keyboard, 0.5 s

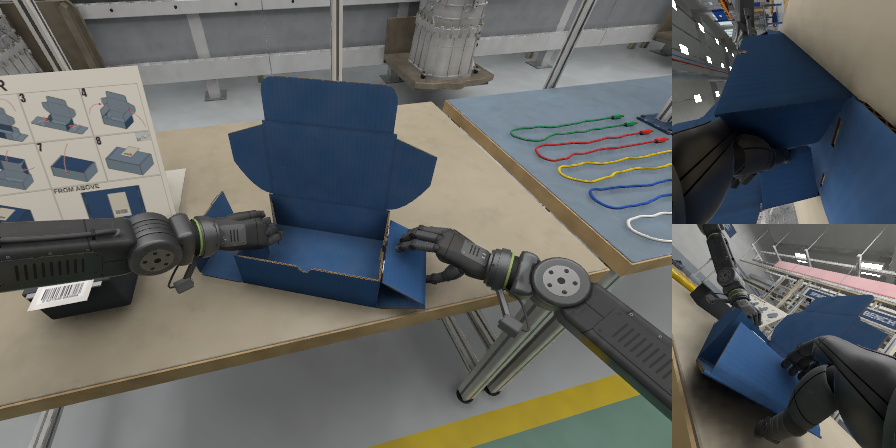R 135 433 341, -60 72 35, -62 -70 36, 63, tips 13 2 104, 18 78 105, 3 77 105, -10 78 102, -23 79 90. L -130 432 415, 21 58 79, -98 16 15, 0, tips 14 -52 100, 13 -61 105, 5 -39 54, -9 -36 47, -18 -35 42. Base. Head 0 45. Camera 473, 0 70 71, 100 0 0

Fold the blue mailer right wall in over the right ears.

R> a21 r33 w3 i2 j4 index 0 0 1
